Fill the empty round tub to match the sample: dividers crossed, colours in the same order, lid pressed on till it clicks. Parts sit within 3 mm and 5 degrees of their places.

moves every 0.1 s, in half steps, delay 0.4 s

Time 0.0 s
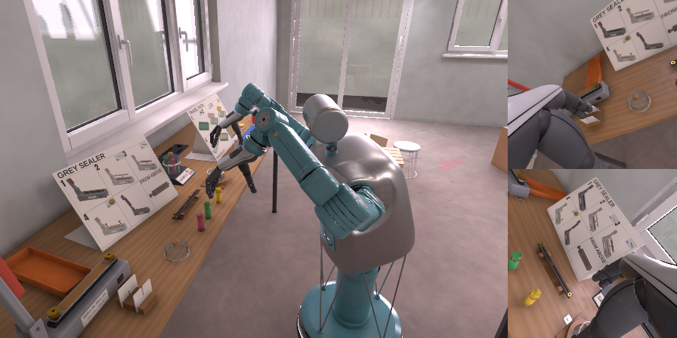C526 R474626571500600500401500487096t515488623i521606624m504606625e520610636 L486616455500600500599500513096t515512623i521394624m504394625e549600405

hold
R502494500 L502494500
R502482500e493500495 L504482501e488502502
R504468501500500502500e489494492 L504466501500500502500e479500505
R504456501e494482489 L504456501e481488507
R504446501e496470487 L504446501e486476512
R502448500e502464488 L502448500e490470513
R500454500e503462490 L498454500e494470511
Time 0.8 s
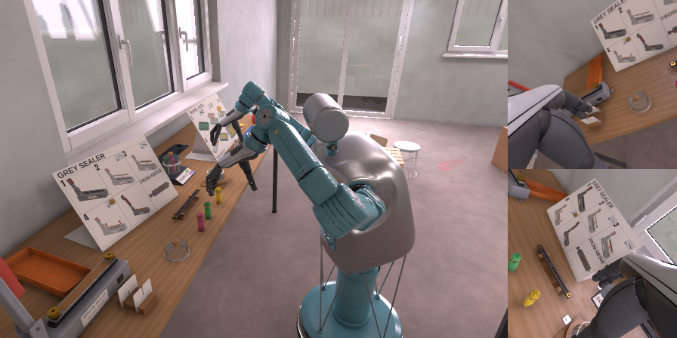C526 R474622571499600500401499487096t515488623i521606624m504606625e519609635 L487612455500600500599500513096t515512623i521394624m504394625e547600406

R498454500e505462493 L498456500e496468512
R498454500e505462493 L500454500e498468512
R500460500e507466493 L500460500e498470510
R500460500e505464493 L498460500e498472510
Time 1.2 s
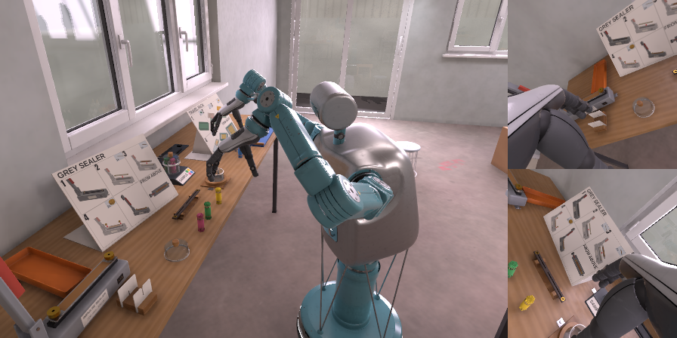C526 R475611571499600500401499487096t515488623i521606624m504606625e519602633 L487601455499600500599501513096t515512623i521394624m504394625e545594409

R498456500e507462493 L498458500e496470512
R498458500e507462493 L498458500e496470514
R496466499e505468493 L496466499e492476513
R496476499e505472497 L496474499e495482509
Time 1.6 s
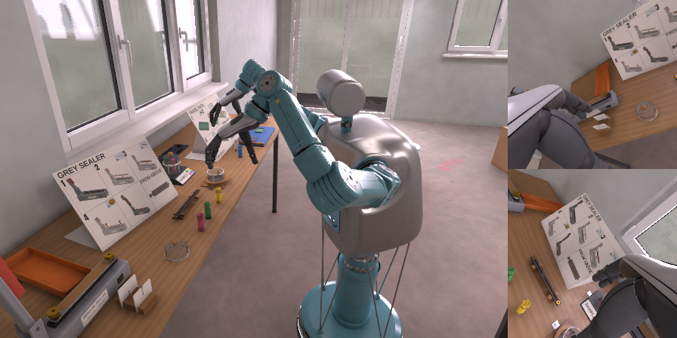C526 R475602571499600500401499487096t515488623i521606624m504606625e520594632 L487591455500600500599500513096t515512623i521394624m504394625e545588411

R496486499500500498500 L496486499500500498500e491494509
L498498500e493506507
R498502500 Le493510503
hold
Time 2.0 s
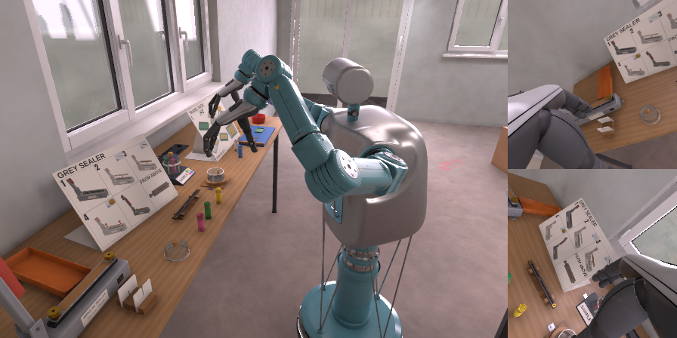C526 R474594571499600500401499487096t515488623i521606624m504606625e522587630 L487584455500600500599500513096t515512623i521394624m504394625e544583413

hold
hold
R501518494500504500500t500505501i500495501m500494500
R500544488500508500500t500511501i500489501m500489500e505506509
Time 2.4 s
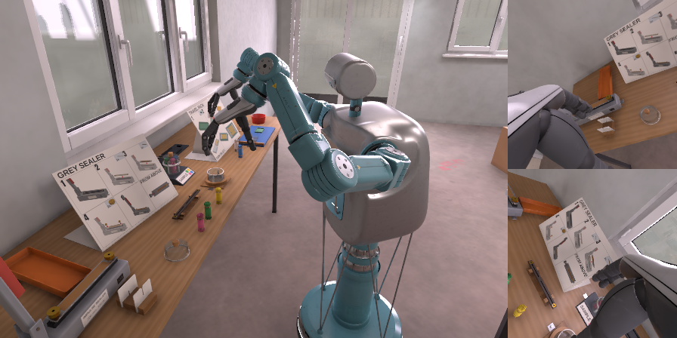C526 R474594571500600500401501487096t515488623i521606624m504606625e522586630 L486584455501600500599499513096t515512623i521394624m504394625e542584414

R499568482500514500500t500511501i500488501m500488500e501514506
R499584478500518502500t500513500i500488500m500488500e496522501
R500596474500520500500t500512500i500489500m500488500e488534496
R500600472500520500500t500512500i500489500m500488500
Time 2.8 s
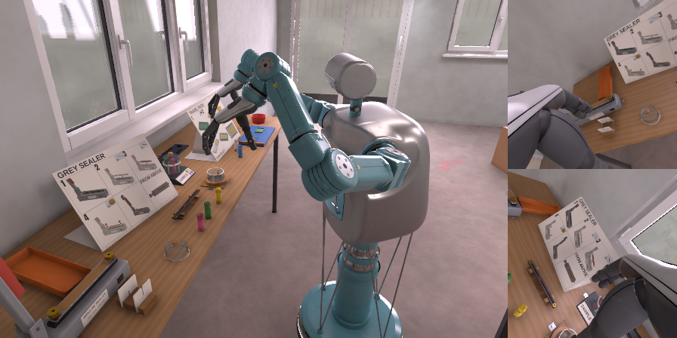C526 R474598570500600500401500490092t515493624i521599626m504601625e522587631 L486583455501600500599499513096t515512623i521394624m504394625e542583415

R500600472500520500500t500513500i500489500m500488500
R502600472500520500500t500511500i500489500m500488500
R502600472500520500500t500510500i500488500m500488500
R500600472500520502500t500508500i500494500m500495500
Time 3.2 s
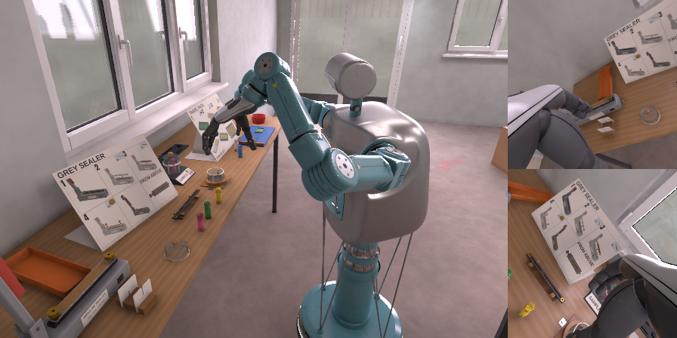C526 R474618564500600500400500504061t515509624i521584626m504585625e520593630 L486584455501600500599499513096t515512623i521394624m504394625e542584415

R500596474500520502500t500502500i500495500m500496500
R502586476500518500500t500503500m500498500
R501568482500514500500t500502499i500496499
R500548488500510500500t501509498i500494498m500496499
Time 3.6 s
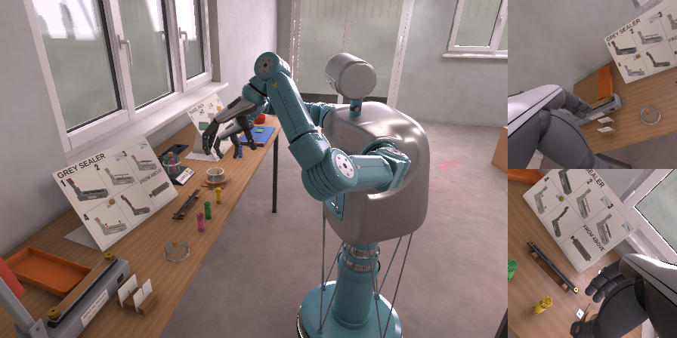C526 R474639558500600500402500519035t515521625i521571626m504572625e515602624 L486583455500600500599500513096t515512623i521394624m504394625e542583415

R501524494t500501500i500501500m500499500
hold
R500500500
Ri500501500m500501500
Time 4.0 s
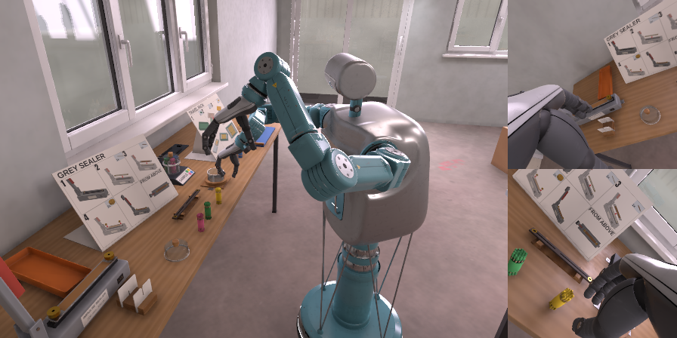C526 R474653554500600500404500529030t515524624i521568625m504570625e513608620 L486583455501600500599499513096t515512623i521394624m504394625e542583415

hold
B502504500
B505510500
B508517499
B511524499
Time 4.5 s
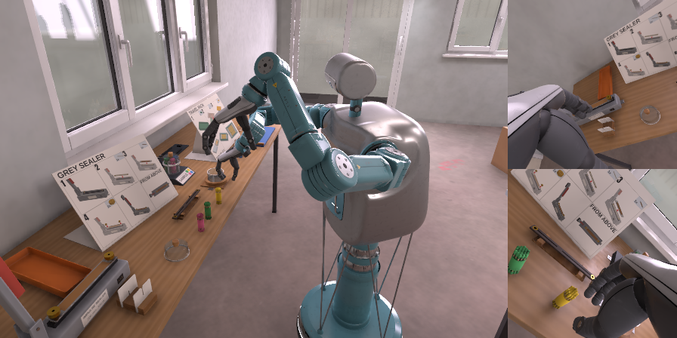C526 R474655554500600500405500530030t515525624i521569625m504569625e512610618 L486583455500600500599500513096t515512623i521394624m504394625e542583415

B514530499
B518536499
B520541498
B522546498
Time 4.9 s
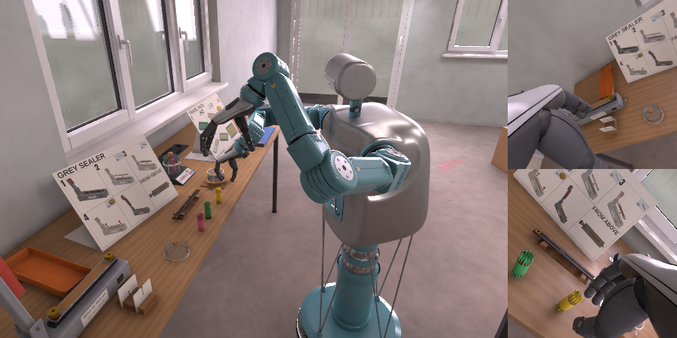C526 R472655549500600500405500530030t515524624i521569625m504569625e510610611 L484583450500600500599500513096t515512623i521394624m504394625e540583407

B524551498
B527554498
B528557498
B529560498
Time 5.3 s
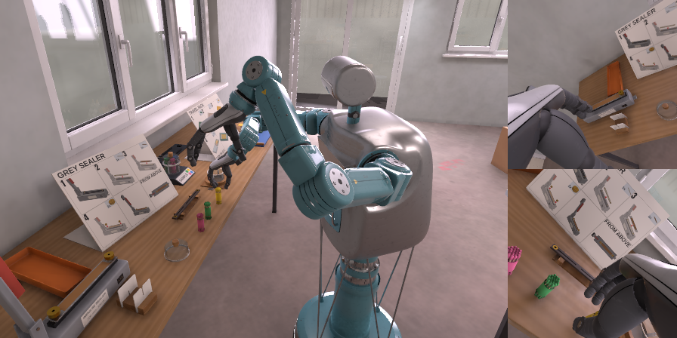C526 R466655531500600500405500531030t515524624i521569625m504569625e504610593 L478583432501600500599499512096t515512623i521394624m504394625e533583388

B529561498
B530562498
B530562498
B529561498
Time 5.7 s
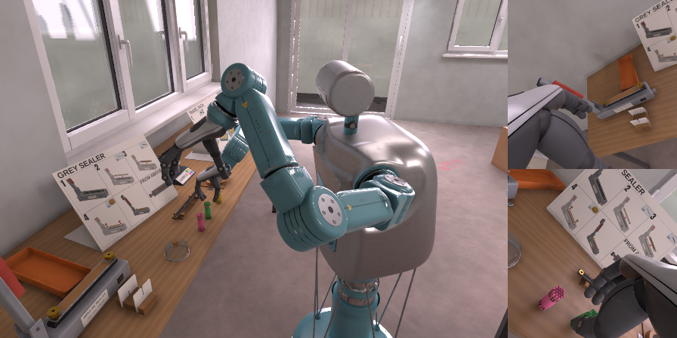C526 R458655506500600500405500531030t515524624i521569625m504569625e495610566 L468583407501600500599499512096t515512623i521394624m504394625e523583362

B529559498
B528557498
B526554498
B524550498
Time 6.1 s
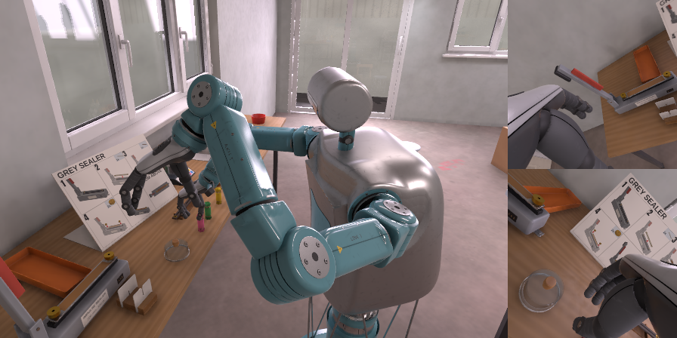C526 R448655477500600500405500532030t515524624i521569625m504569625e486610537 L458584378501600500599499511096t515512623i521394624m504394625e512583333

B522546498
B520541498
B517536499
B514530499
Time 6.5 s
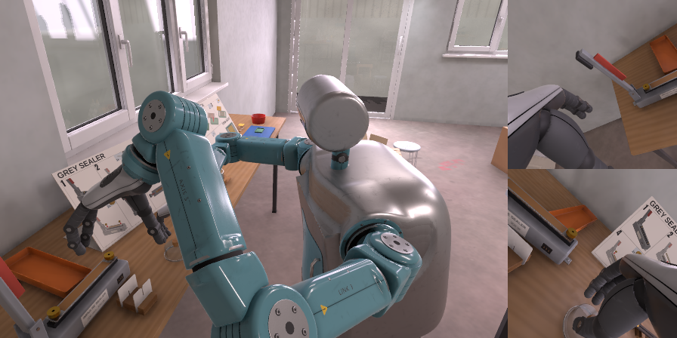C526 R438655451500600500405500533030t515524624i521569625m504569625e477610512 L448584352501600500599499511096t515512623i521394624m504394625e502583308

B511523499
B508517500
B505510500
hold
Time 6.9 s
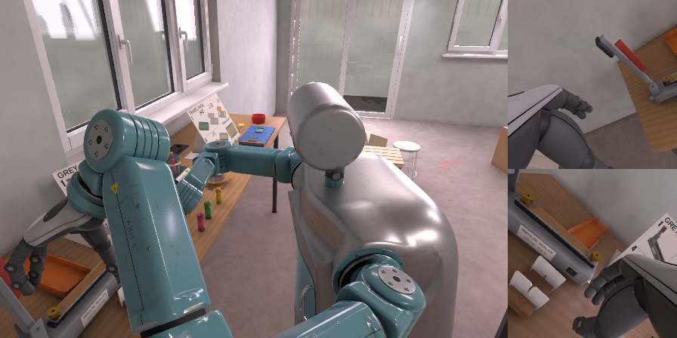C526 R432655433500600500406500533030t515524624i521569625m504569625e471610495 L441584334501600500599499510096t515512623i521394624m504394625e495583291

hold
hold
hold
hold
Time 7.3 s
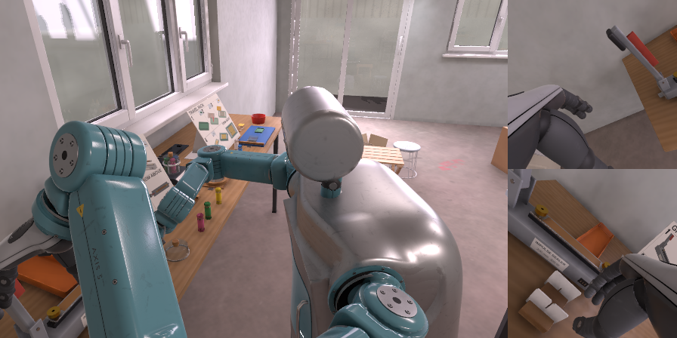C526 R429655427500600501406500533030t515524624i521569625m504569625e469610490 L438584327501600500599499510096t515512623i521394624m504394625e493583285

hold
R500502500t500501500
R495518491500502500500t500505500i500496500m500495500
R490536484
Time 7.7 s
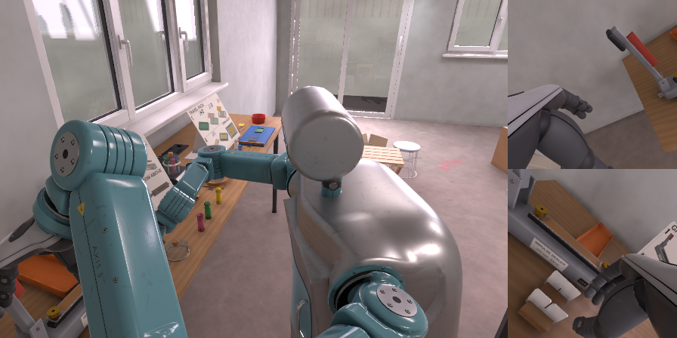C526 R430655427500600500406500533030t515524624i521569625m504569625e470610490 L439583328500600500599499510096t515512623i521394624m504394625e493583286

R490548484500502500500t500505500i500496500m500495500
R492550487498502500500t500504500i500496500m500495500
R497546493t500504500i500496500m500495500
R498536498t500504500i500496500m500495500
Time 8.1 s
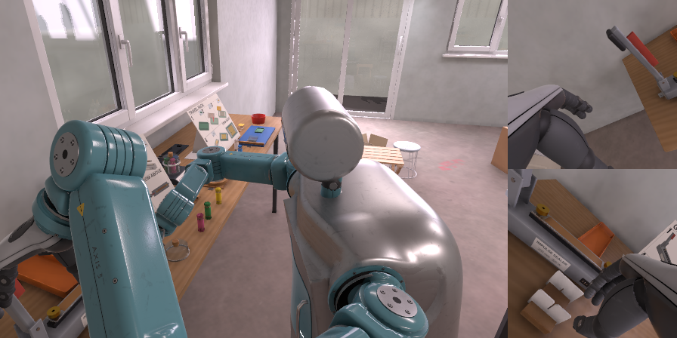C526 R429659426500600500406500534023t515528624i521566625m504566625e469612488 L439583328500600500599500510096t515512623i521394624m504394625e493583286

R500520500t500504500i500495500m500495500
Rt500504500i500495500m500495500
Rt500504500i500495500m500495500
Rt500504500i500495500m500495500
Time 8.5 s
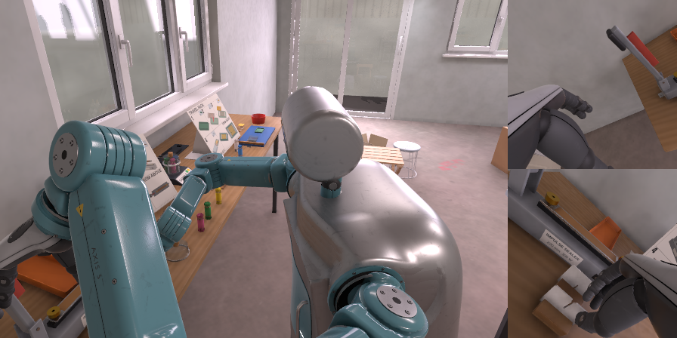C526 R427668424500600500406500535014t515532624i521562625m504561625e468616487 L439583328500600500599499510096t515512623i521394624m504394625e493583286

R500500500t499504500i500495500m500495500
Rt499505500i500495500
Rt500502499i500499499m500499499
Rt501506497i500498498m500498498
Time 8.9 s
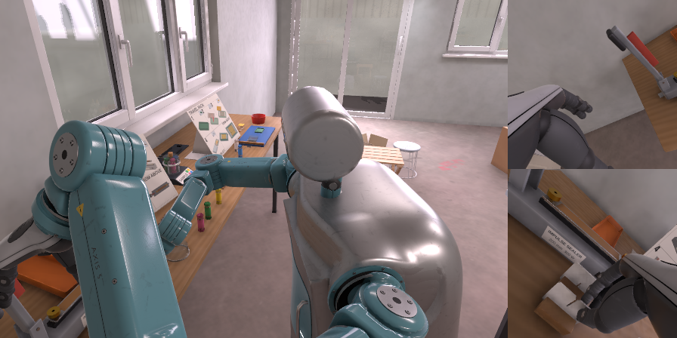C526 R428669424500600500406500535003t516537624i521556625m504554626e469617487 L439583328500600500599500510096t515512623i521394624m504394625e493583286

R500498500t501509496i499495497m500497497
R500482500t501510496m500496498
R500462500t501509497
R500446500
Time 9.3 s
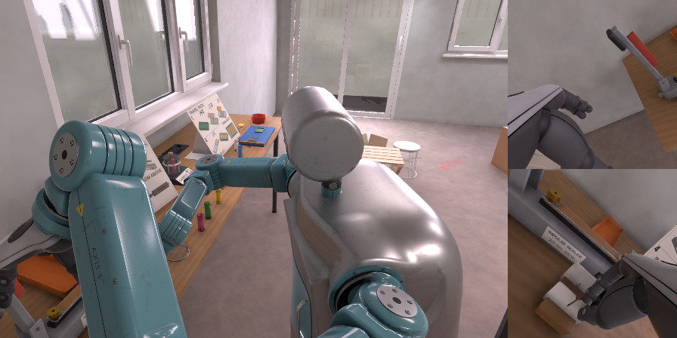C526 R428669424500600500406500535000t515539624i521553625m504553625e469617487 L439583328500600500599500510096t515512623i521394624m504394625e493583286

R500434500
R497418508502498500500
R495412521502492500500
R489436545502480502500
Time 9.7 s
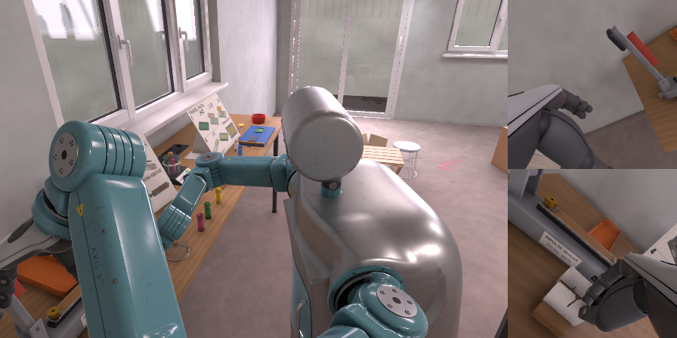C526 R428662424500600499406500535000t516540624i520553625m504552625e468613487 L439583328500600500599499510096t515512623i521394624m504394625e493583286

R482470564499468504500
R478492576499464504500
R478500576501464504500
R481502572501466504500
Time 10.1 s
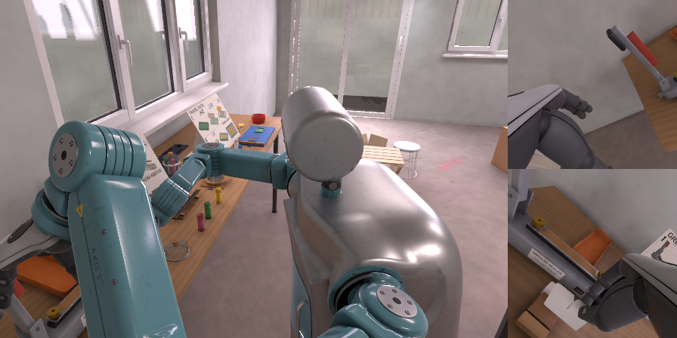C526 R427647427499600500405499530000t516540624i520553625m504552625e469607489 L439583328500600500599499510096t515512623i521394624m504394625e493583286

R484504564499470504500
R486502550500476502500
R488500537500482502500
R493500519
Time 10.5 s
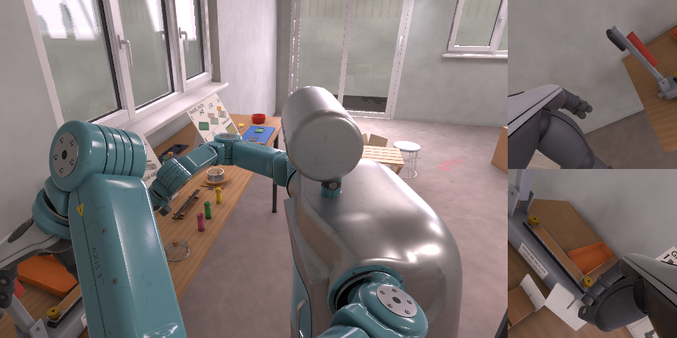C526 R422645443496600501400496505000t516540624i520553625m504552625e480605505 L439583328500600500600500510096t515512623i521394624m504394625e493583286

hold
hold
hold
R500502510496498499500t499508497
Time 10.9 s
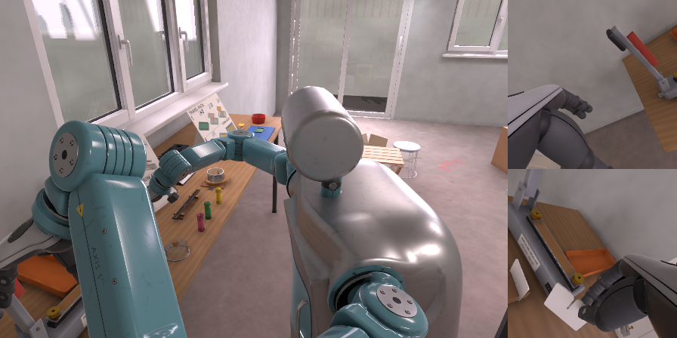C526 R420646452495600500401494489000t516540624i520553625m504552625e490605514 L439583328500600500599499510096t515512623i521394624m504394625e493583286

R499500522490496500500
R497500534484494500500
R496500538482492499500
R495498534484494502500
R496498526488496502500
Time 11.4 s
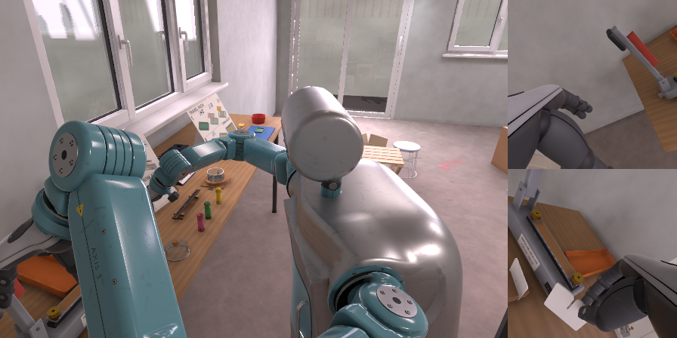C526 R420646454495600497401494488000t516540624i520553625m504552625e493606517 L439583328501600500599499510096t515512623i521394624m504394625e493583286

R498500514
R499500504498500500500
hold
hold
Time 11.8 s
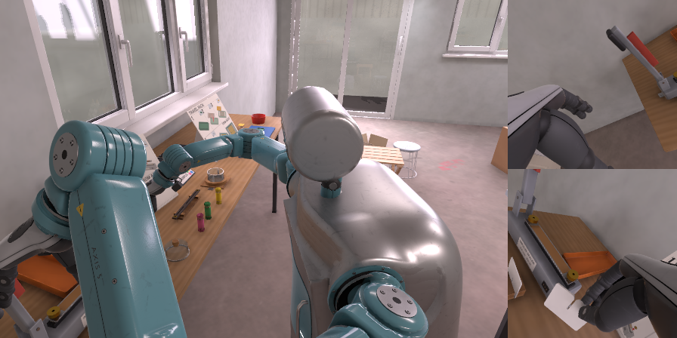C526 R419646461494599485402492484000t515540624i520553625m504552625e500606521 L439583328500600500599500510096t515512623i521394624m504394625e493583286

B500497499
B500491496
B500481491
R499502504 B500471485
B500462481
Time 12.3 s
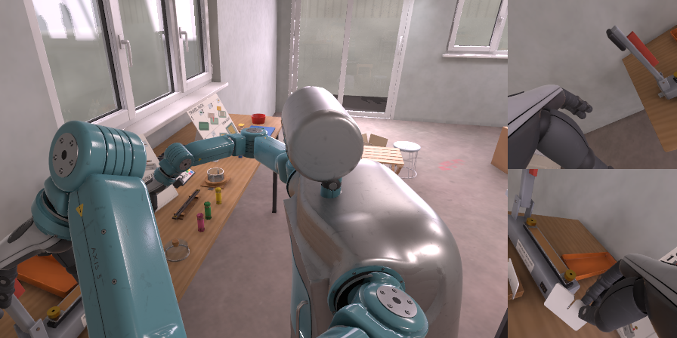C526 R419645462494598484402492484000t515540624i520553625m504552625e501606522 L439583328500600500599499510096t515512623i521394624m504394625e493583286

B500454478
B500448474
B500443471
B500438469
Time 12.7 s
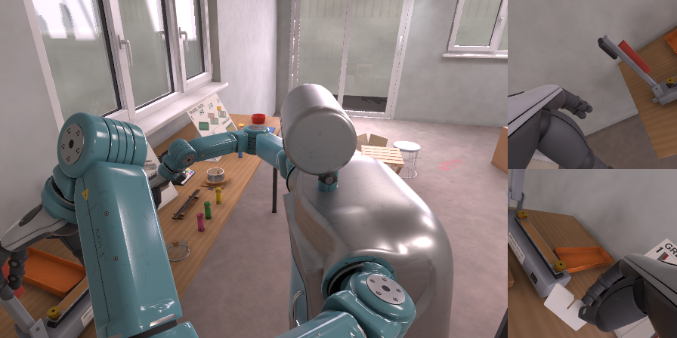C526 R420645476494599484401492487000t515540624i520553625m504552625e505606536 L435583342500600500600499506096t515512623i521394624m504394625e488583301

B499435468
B499434468
B500435468
B500437468
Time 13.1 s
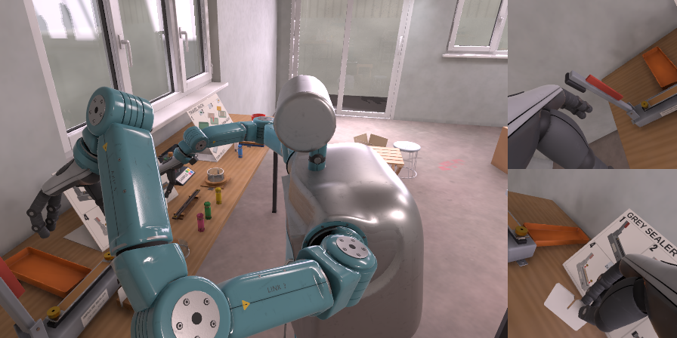C526 R425646512493599485400492496000t515540624i520553625m504552625e515606566 L429583377501600500600499498096t515512623i521394624m504394625e477583334

B499440470
B499444472
B500450475
B500457479
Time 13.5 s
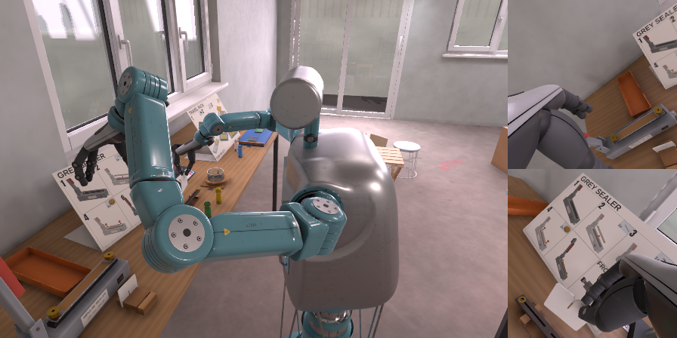C526 R436646556491598485401492506000t515540624i520553625m504552625e531606600 L426583421501600500599499488096t515512623i521394624m504394625e469583372

B500466483
B500475487
B500484492
B500493497
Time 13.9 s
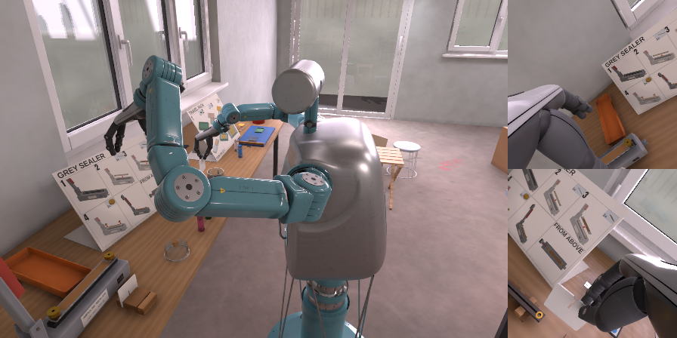C526 R448646590490598486401492514000t515540624i520553625m504552625e545606625 L427583457500600500598499480096t515512623i521394624m504394625e466583403

hold
hold
R510518502500500502500
R519538507498500502500
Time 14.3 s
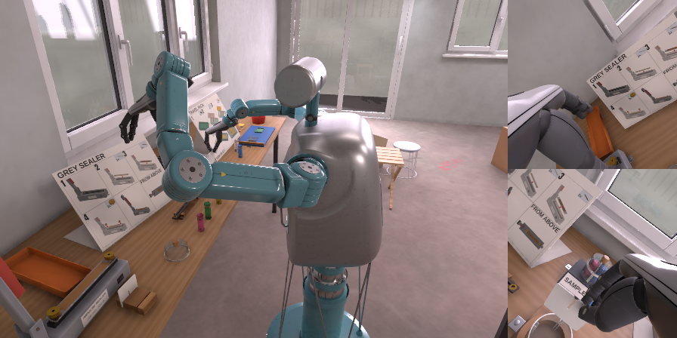C526 R454646604489598486402492517000t515540624i520553625m504552625e551606633 L428583472500600500597499476096t515512623i521394624m504394625e466583413

R517546505
R508538501498500502500
R502524500
hold
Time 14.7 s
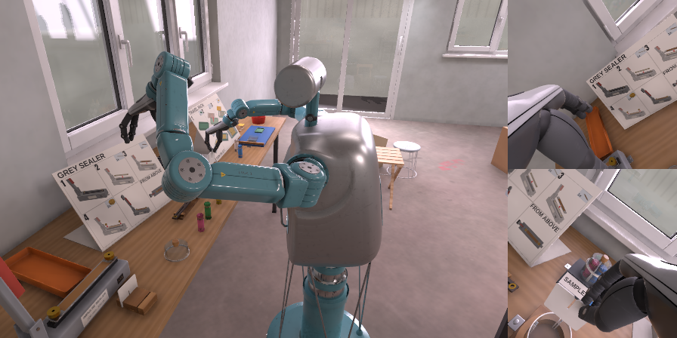C526 R455648604489598486402491517000t515540623i520553625m504552625e553607633 L428583471501600500597499476096t515512623i521394624m504394625e466583413

hold
hold
hold
hold
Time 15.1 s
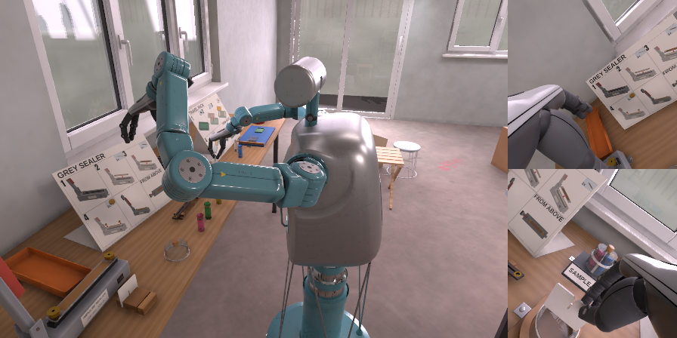C526 R457655604488598485402491517000t515540624i520553625m504552625e555608633 L428583471501600500597499476096t515512623i521394624m504394625e466583413

hold
hold
R500500502
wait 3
R502504500t498508498i500496499m501496498
R502508502500498500500
R502516502
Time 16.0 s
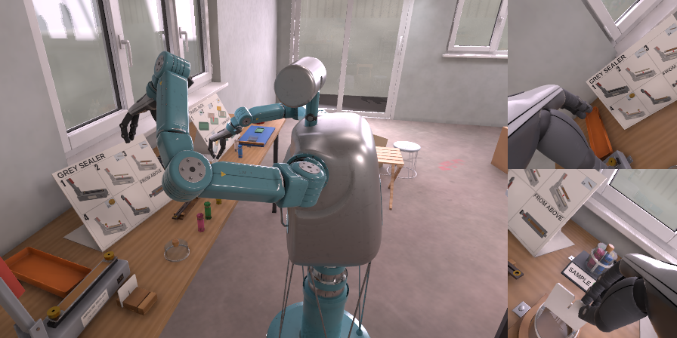C526 R457655605488598485402491517000t515540623i520553625m504552625e555608633 L428583471500600500597500476096t515512623i521394624m504394625e466583413

R502524500
R500528500
R500528500
R500530500
R500530500
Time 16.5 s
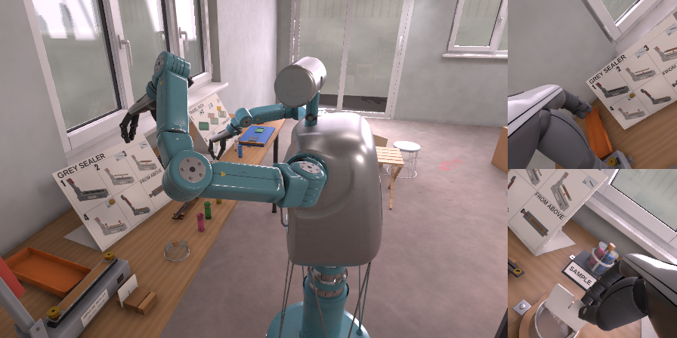C526 R457657605488598485402491516000t515540624i521553625m505552625e555609633 L428583471500600500597500476096t515512623i521394624m504394625e466583413

R500530500
R500524500
R500514500
hold
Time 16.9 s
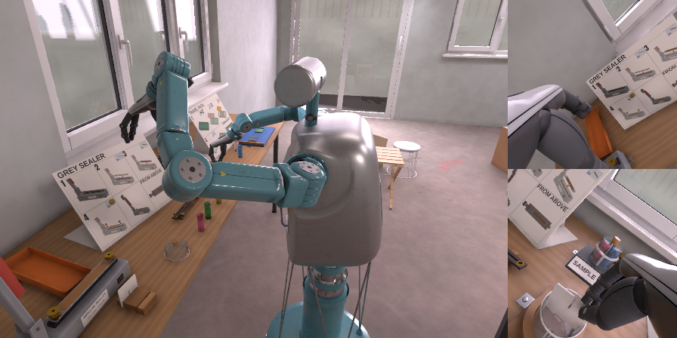C526 R457664605488598485402490516000t515540624i521553625m505552625e555610633 L428583471500600500597500476096t515512623i521394624m504394625e466583413

hold
hold
Rt500504499i500497499m500498499 L498518488t500495501i500505501m500506500e507508479
Rt501500500i500499500m500499500 L494540471500502500500t500489501i500511501m500511500e520514450
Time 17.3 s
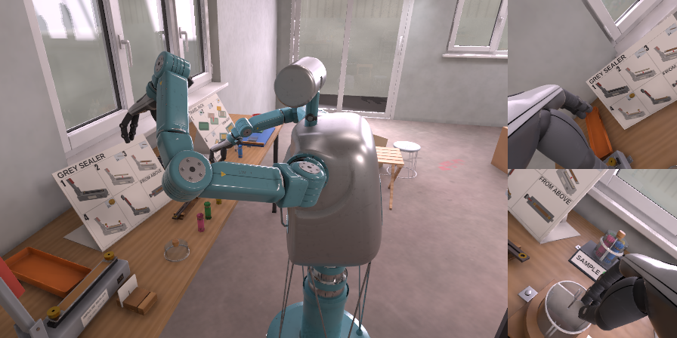C526 R457668605488598485402491517000t515540624i521553625m505552625e555611633 L428583471501600500597499476096t515512623i521394624m504394625e466583413

R500500498t500499500i500501500m500501500 L489562452t500489501i500512501m500512500e531522432
Rt499498500i500502500m500502500 L487574441500504500500t500487500i500512500m500512500e536536427
Rt499498500i500503500m500503500 L485584437t500488500i500511500m500512500e540548427
Rt500497500i500503500m500503500 L484588435500504500500t500488500i500511500m500512500
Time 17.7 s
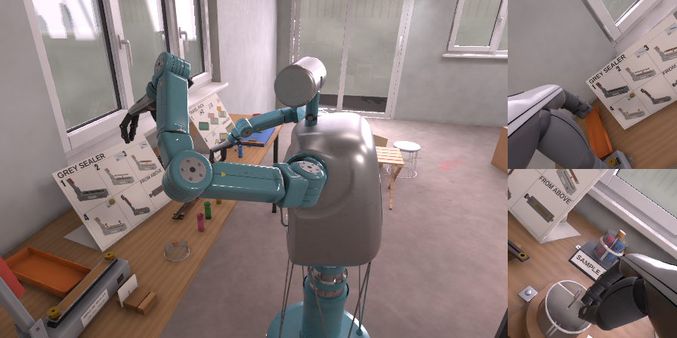C526 R457668605488598485402491517000t515540624i521554625m505552625e555611633 L428586470500600500597499476096t515509624i521398625m504397625e467585408

Rt500496500i500504500m500506500 L484588433500504500500t500487500i500511500m500512500
L486588431500504500500t500489500i500511500m500512500
Ri500503500 L486588433500504500500t500490500i500512500m500512500
L486588433500504500500t500492500i500506500m500505500
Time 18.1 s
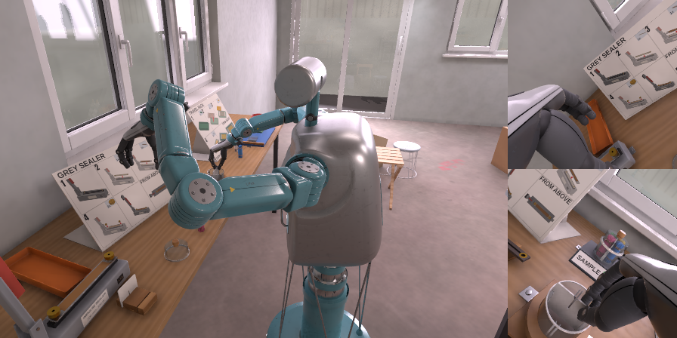C526 R457668605488598485402491516003t515537624i521556625m505555625e555611633 L425602457500600500596500474065t515493624i521414626m504413625e475594393

L486588433500504500500t500498500i500505500m500504500
R500496500 L486588433500504500500t500497500m500502500
R500480500 L484588433500504500500t500498499i500504499
R500460500t500497500i500502500m500503500 L484588433502504500500t500491498i500506498m500504499
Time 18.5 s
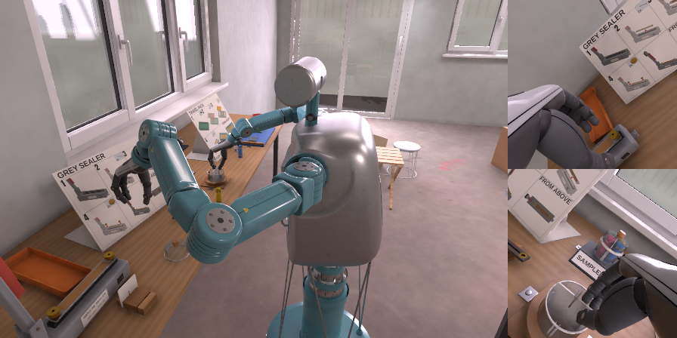C526 R457668605488598485402491517011t515534624i521560625m505560625e555611633 L421621443500600500596500471037t515480625i521428626m504428625e487602381

R504440499503500496500t500492500i500508500m500508500 L485586437500504500500t500499500i500499500m500501500
R509424495507500495500t500487500i500513500m500513500 L487578441500504502500
R519428493514500490500t500488500m500511500 L491560454
R530442490521502485500 L493542467i500499500m500499500
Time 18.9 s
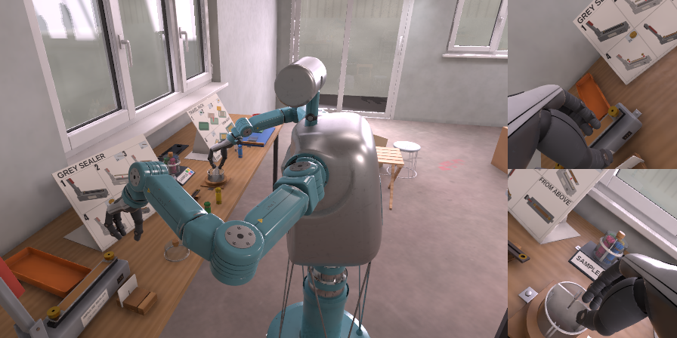C526 R457665605488598485402490517012t515534624i521561625m505560625e555610633 L418640429501600500595499468030t515476624i521432625m504430625e497606375

R528458490519502485500t500497500 L497522483
R519472493514500488500 L499508494
R511486496
hold
